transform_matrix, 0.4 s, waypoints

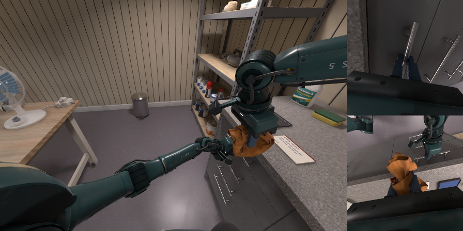R 430 -85 1025, 12 -24 -96, 89 46 0, 18. L 589 -133 796, 41 -81 -41, -19 36 -91, 12. Base. Head 20 36. Camera 112 30 1301, 76 28 -59, 34 -94 0
right matrix: -0.439 0.890 0.125 0.430 0.855 0.457 -0.244 -0.085 -0.274 0.000 -0.962 1.025; gripper: 0.018
left matrix: -0.891 -0.189 0.414 0.589 -0.455 0.362 -0.814 -0.133 0.004 -0.913 -0.409 0.796; gripper: 0.012
base: 0.000 0.000 0.000
head: 0.350 0.627

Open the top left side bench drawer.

right matrix: -0.440 0.889 0.125 0.430 0.855 0.458 -0.245 -0.085 -0.275 -0.001 -0.962 1.026; gripper: 0.017
left matrix: -0.891 -0.190 0.413 0.584 -0.454 0.363 -0.813 -0.125 0.004 -0.912 -0.410 0.796; gripper: 0.000
